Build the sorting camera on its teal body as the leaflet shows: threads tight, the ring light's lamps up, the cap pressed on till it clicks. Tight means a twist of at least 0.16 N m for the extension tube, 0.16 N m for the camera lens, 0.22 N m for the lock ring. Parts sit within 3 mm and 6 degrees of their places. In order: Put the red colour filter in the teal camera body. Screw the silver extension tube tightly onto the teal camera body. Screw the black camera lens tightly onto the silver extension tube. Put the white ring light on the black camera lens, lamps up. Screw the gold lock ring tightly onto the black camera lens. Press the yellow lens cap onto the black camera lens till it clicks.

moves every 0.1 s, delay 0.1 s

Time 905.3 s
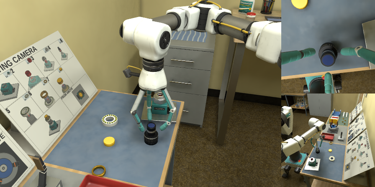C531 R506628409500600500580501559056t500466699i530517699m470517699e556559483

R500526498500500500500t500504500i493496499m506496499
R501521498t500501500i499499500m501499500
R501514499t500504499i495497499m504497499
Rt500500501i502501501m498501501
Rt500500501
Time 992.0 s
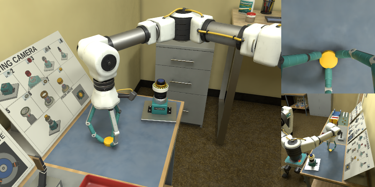C531 R471639406500600500452500412031t500479699i520511699m482511699e536563468

R519442516
R533429530i476488491e534469527
R546424542e549467535
R558426553
R566435559
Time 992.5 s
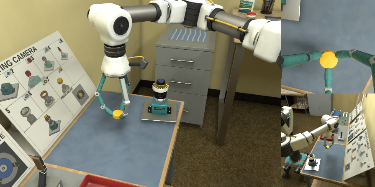C531 R481615416499600500452499412031t500479699i520511699m482511699e545553475

R569454562
R568471562
R562486556
R554495548
R539501534
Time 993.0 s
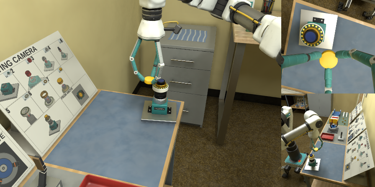C531 R508600441498600499452499412031t500479699i520511699m481511699e576549490

R525504521t500516495m524488491
R513504510
hold
hold
hold
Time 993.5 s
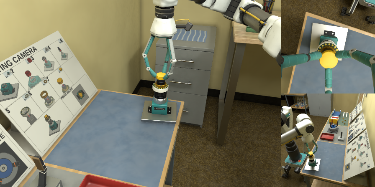C531 R516601449499600500452499412031t500479699i520511699m482512699e589552494

hold
R500501499
R499504499
R499506499
R499506499
R500506499i476489491
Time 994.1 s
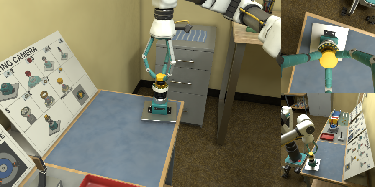C531 R516603449500600500452500412031t500479699i520511699m482512699e589552494

R501505499
R501505499
R501504499
R500504499
R500505499
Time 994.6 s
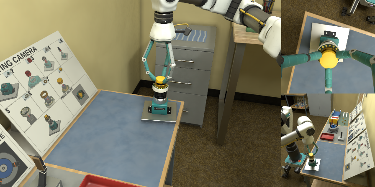C531 R516605449500600500452500412031t500479699i520512699m482512699e590553494

R500505498
R500505498
R500507498
R500508499
R500508499
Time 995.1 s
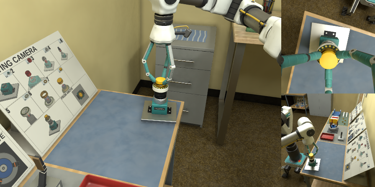C531 R516607449499600500452499412030t500479698i519512699m482511699e590554494

R500507499
R500507499
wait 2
R500503499t500517495i478486492m522486491
R500501499
R500498499
R500497499
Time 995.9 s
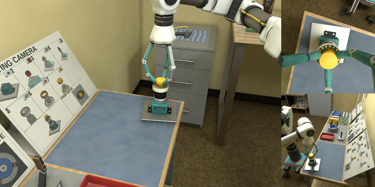C531 R516607449499600500452499412030t500479698i520511699m482511699e590554494

hold
hold
Ri476488491
hold
hold
R500498499
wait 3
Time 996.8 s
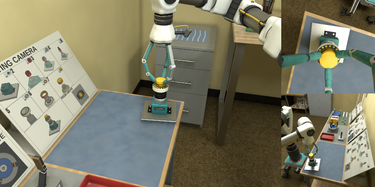C531 R516606449500600500452500412030t500479698i520511699m482511699e590554494

R500499499i476489491
R500500499t500513496i481492494m517490494
Rt500504499i494497498m506497498
Rt500499500i501500500m499500500
Rt500499500i501500500m499500500
R501500498t500498500i501501500m498500500
Rt500498500i501501500m498501500
Rt500494500i504503500m494503500
Rt500494500m494503500
Rt500495501
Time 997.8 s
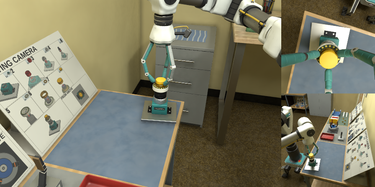C531 R516607449500600500452500412042t500473699i525514699m477514699e590554494

hold
Rm499500500
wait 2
R500492499t500494500i505503500m495503500
R500484499t500489500i509506500m490506500
R500471499e498490499
R501461499t500495500i505503500m495503500
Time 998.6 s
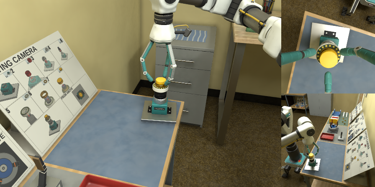C531 R516605449500600500452500412059t500463699i531518699m469518699e589554494

R501454499
R501453499
R501459498
R501468498
R501480498
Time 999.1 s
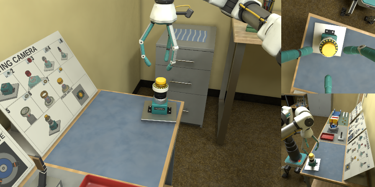C531 R515589449499600500452499412069t500459699i536521699m464521699e586548493

hold
hold
R501498499
hold
hold
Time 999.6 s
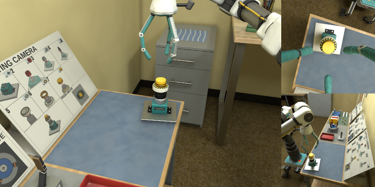C531 R516584449500600500452500412069t500459699i536521699m464521699e585546492

hold
hold
hold
hold
hold
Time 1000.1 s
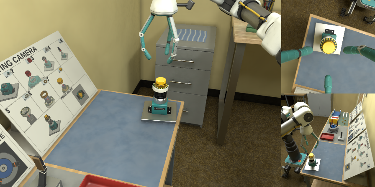C531 R516584449500600500452500412069t500459699i536521699m464521699e585546492

done
